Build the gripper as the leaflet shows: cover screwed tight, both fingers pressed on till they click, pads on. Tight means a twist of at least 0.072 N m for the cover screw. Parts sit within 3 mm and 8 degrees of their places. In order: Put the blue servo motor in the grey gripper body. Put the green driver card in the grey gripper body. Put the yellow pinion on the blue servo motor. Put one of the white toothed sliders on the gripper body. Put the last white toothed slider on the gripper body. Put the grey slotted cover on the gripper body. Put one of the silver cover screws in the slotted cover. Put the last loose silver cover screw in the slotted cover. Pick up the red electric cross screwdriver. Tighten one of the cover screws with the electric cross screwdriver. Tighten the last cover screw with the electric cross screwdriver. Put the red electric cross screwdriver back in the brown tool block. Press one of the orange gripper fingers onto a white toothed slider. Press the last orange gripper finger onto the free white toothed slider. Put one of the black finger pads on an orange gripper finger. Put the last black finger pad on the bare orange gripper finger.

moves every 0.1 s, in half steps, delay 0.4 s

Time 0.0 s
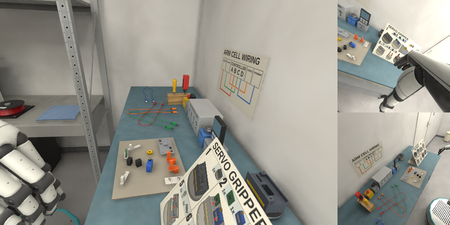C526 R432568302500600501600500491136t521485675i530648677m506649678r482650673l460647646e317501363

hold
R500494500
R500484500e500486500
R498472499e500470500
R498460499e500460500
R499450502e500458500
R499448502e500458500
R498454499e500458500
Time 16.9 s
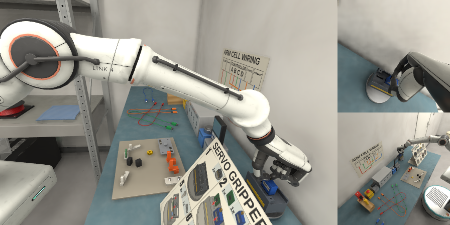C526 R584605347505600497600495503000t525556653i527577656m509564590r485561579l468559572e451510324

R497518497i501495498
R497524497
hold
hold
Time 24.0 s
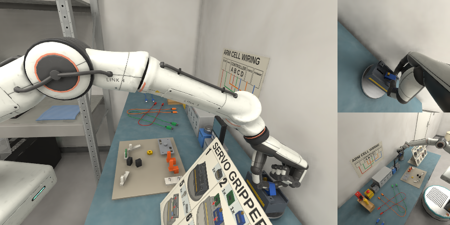C526 R585609343504597474599499510005t525547654i525583656m509563589r486560580l469559572e453516328

R497496492526500504500
R498498495521500502500
R497496497514500501500
hold
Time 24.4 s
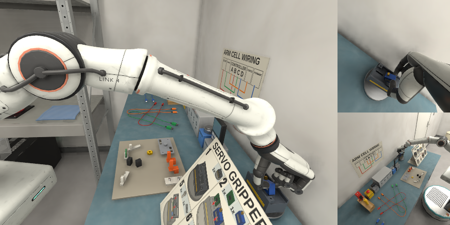C526 R585609343501600495599499510005t525547654i525583656m509564589r485560580l469559572e454514322

hold
hold
R497500497508500501500
R498502493515500500500
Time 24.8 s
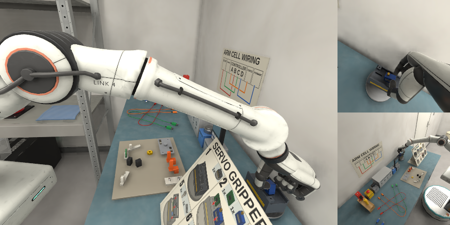C526 R585609343500600510600499510005t525547654i525583656m509564589r485560580l469559572e454514317

R497504490517500500500
R497504492516500502500
R498504493516500502500t500507497i502491496r500501499
R498504493519500501500
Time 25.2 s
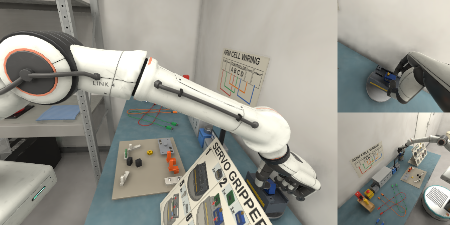C526 R585609343500599512600499509005t525547654i525583656m509564589r485560580l469559572e454514317

R498504493517500500500
R498502495514500501500
R497500497
hold
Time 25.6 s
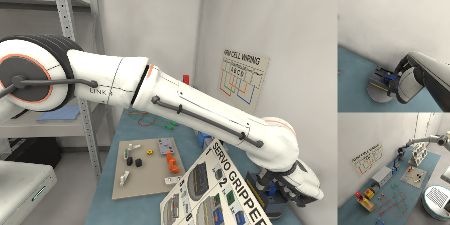C526 R585610342499597524600499509005t525547654i525583656m509564589r486561580l469559572e455515313

R496498499502500501500
hold
hold
Rt500504499i500496498
